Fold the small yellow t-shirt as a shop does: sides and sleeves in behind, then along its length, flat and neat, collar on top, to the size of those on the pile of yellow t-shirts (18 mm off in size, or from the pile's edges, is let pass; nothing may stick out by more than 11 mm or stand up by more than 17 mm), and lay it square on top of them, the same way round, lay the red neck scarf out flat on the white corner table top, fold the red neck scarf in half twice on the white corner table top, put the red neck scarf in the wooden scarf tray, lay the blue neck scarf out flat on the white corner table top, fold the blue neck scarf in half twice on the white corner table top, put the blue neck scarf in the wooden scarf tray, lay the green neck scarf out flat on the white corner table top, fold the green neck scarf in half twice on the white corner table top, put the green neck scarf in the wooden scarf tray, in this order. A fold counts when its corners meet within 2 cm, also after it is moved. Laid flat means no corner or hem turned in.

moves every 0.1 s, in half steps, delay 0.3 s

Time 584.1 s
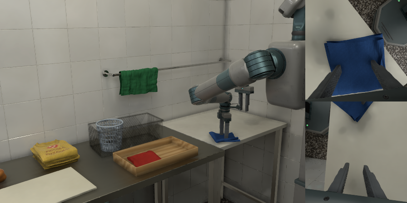C512 R655633771502600497441503580040e730540745 L610665722500600500506500400085e559577656

L492498477500548500500
L492498475500548500500
L492500473500548500500
L494498472500548500500
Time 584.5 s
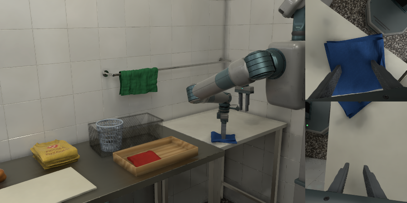C512 R655633771502600497441503580040e730540745 L608665719500600500480500402085e555575655

L496498472500548500500
L497498470500548500500
L497498468500546500500
L499498470500544500500
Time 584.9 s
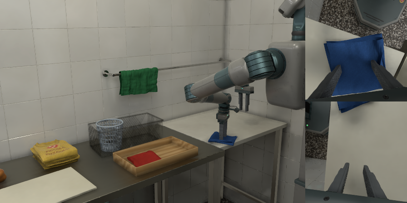C512 R655633771502600497441503580040e730541745 L607665715500600500454500411085e552573654

L499500470500538500500
L502500474500532500500
L502498476500526500500
L502498482500520500500
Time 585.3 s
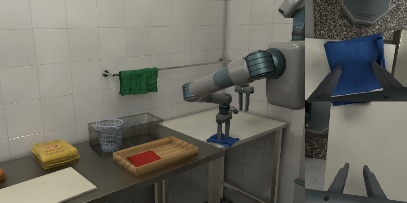C512 R655633771502600497441503580040e730541745 L606665711500600501433500426085e549572653

L503498486500514500500
hold
L499498494500504500500
hold
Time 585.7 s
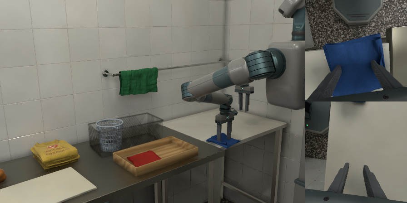C512 R655633771502600497441503580040e730541745 L607665708500600501422500438085e547571652

hold
hold
L500494498
L500486498
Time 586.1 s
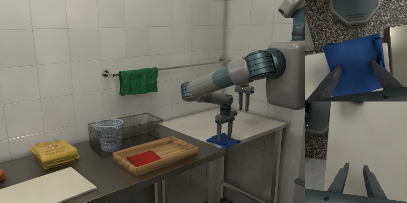C512 R655633771502600497441503580040e730541745 L607665707500600500419500441085e547571651

L500474498
L500464496500498500500
L502462496500490500500e495478506
L503462494500480500500
L505462494500468500500
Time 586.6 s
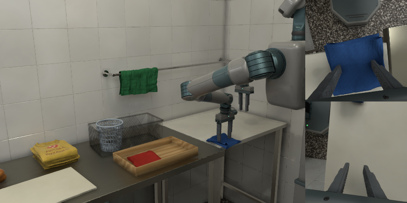C512 R655633771502600497441503580040e730541745 L607663707500600501419500441085e547570652

L505458494500460500500
L505456494500454500500
L507460491500452500500
L507466489500452500500
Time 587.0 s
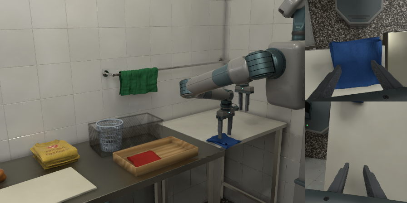C512 R655633771502600498441503580040e730540745 L608657706500600500427500432085e546567652

L507474489500452500500
L505484492504454500500
L505490494510454499500
L503496494514454501500
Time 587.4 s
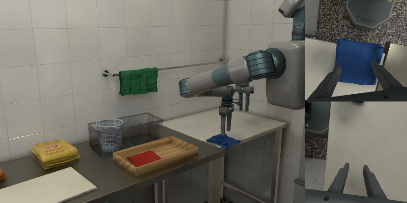C512 R655633771502600497441503580040e730540745 L609651705500600500447500415085e545566652

L503496494518456500497
L504498496518456500500
L504498496518456500500
L504498496518456502500
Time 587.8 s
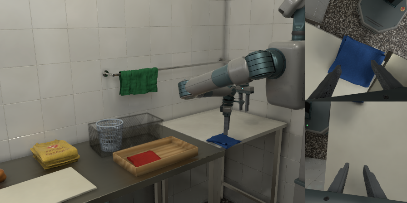C512 R655633771502600497441503580040e730540745 L609649705499600505471505404083e544568650

L502498496518456502500
L502498496520456502500e505522492
L501498494520456502500
L501498492520456502500
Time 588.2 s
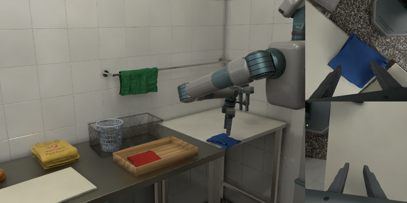C512 R655633771502600498441503580040e730540745 L610649704496599515495515401082e543571647

L503498492518456502500
L503496492518456502500
L505498490518456500497
L505498488520456502500
